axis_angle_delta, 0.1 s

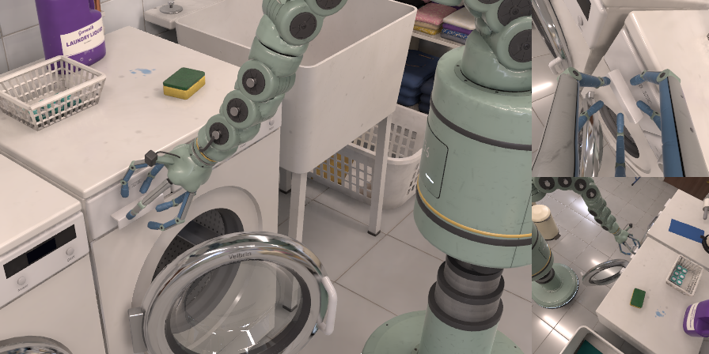R 697 -40 776, 61 -27 -74, -50 -86 -11, 68, tips 0 -40 191, 38 -12 191, 23 32 191, -24 33 192, -39 -13 191. Camera 574 1117 1618, -9 -82 -56, -100 10 1

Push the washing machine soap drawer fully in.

position: 0.3 -0.2 0.1; rotation: 0.90 -0.44 -0.03 0.3; gripper: 7.3; thumb: 0.0 0.0 0.0; index: 0.3 -0.1 0.1; middle: 0.4 0.6 0.1; ring: 0.0 0.0 0.0; little: 0.0 0.0 0.0
